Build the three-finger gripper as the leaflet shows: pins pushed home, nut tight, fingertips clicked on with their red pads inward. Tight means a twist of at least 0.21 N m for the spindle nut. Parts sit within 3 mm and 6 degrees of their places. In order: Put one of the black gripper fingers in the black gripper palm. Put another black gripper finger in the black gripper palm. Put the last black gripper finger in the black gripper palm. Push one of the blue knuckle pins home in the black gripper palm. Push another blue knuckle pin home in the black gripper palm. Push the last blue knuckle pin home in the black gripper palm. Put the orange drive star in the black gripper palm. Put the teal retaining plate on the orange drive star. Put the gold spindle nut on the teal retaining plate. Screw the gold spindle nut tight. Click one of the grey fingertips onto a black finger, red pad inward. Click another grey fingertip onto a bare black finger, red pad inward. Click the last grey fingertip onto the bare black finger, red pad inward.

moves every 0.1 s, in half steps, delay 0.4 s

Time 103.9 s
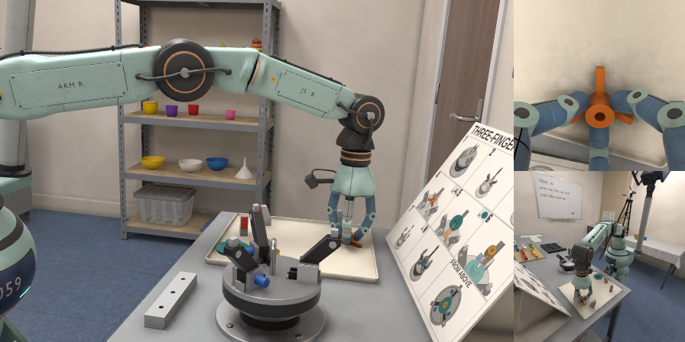C514 R552586479500600501530499595020t500482647i516509647m485508647e469506458

Rt500515493i480488488
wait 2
R500492500
R499484496
R499468481500496500500
R497454460500490500500
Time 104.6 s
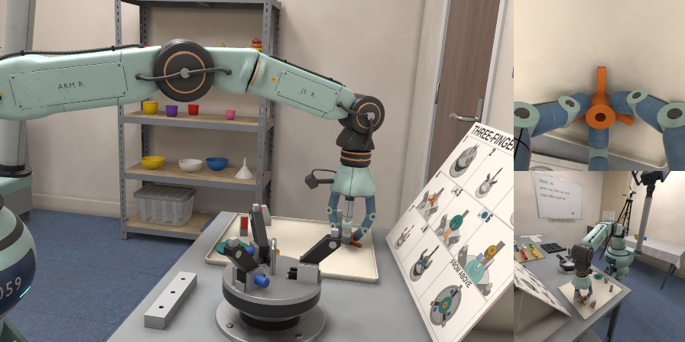C514 R552586479500600501530499595018t500483646i516509646m486507646e469506458

R492444430500484500500
R485442407501480502500m520491488
R477444397499478503500
R472448395499476503500
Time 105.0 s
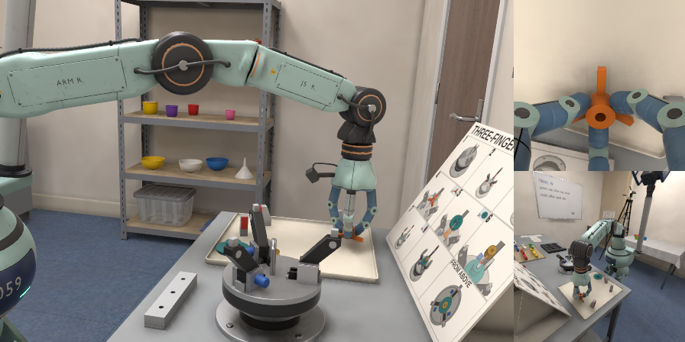C514 R552582477500600501529499596018t500483646i516509646m486507646e468503457

R464450396501476502500
R456452397501476502500
R448456400498474501500
R441460403498474501500
